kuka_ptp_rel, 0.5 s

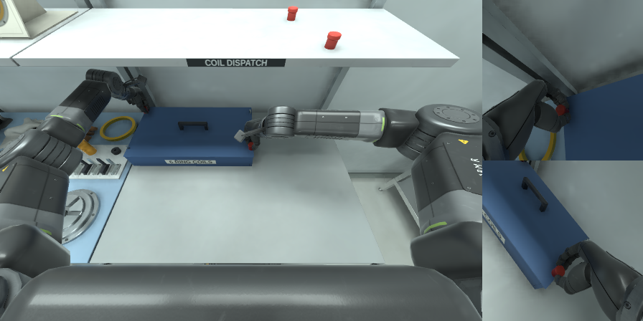R joints 84 34 -96 112 46 -64 68, 472 -40 101, 1 2 -100, 93 38 1, 16, tips 15 31 124, 25 62 125, 6 62 125, -10 43 56, -22 42 51. L joints 72 40 -61 44 59 -53 20, 684 437 89, 1 -6 -100, -96 -27 0, 10, tips 16 -34 123, 23 -55 123, 7 -63 125, -10 -43 56, -22 -42 51. Torso joints 297. Base. Head 0 54. Camera 85 1 575, 55 0 -84, 0 -100 0

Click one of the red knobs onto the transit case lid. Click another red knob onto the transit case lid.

R: PTP_REL {A1 -0.09, A2 0.06, A3 0.09, A4 0.11, A5 -0.08, A6 -0.08, A7 0.00}
R: GRIP(2.7)
R: SET_thumb({thumb_x -2.8, thumb_y -23.7, thumb_z 9.8})
R: SET_index({index_x 2.6, index_y 12.8, index_z 4.5})
R: SET_middle({middle_x -0.3, middle_y 11.4, middle_z 5.8})
L: PTP_REL {A1 -0.21, A2 0.17, A3 0.00, A4 0.54, A5 -0.20, A6 -0.03, A7 0.43}
L: GRIP(0.0)
L: SET_thumb({thumb_x 0.7, thumb_y 10.6, thumb_z 3.1})
L: SET_index({index_x 0.7, index_y -1.6, index_z 1.4})
L: SET_middle({middle_x -0.1, middle_y -8.9, middle_z 3.6})
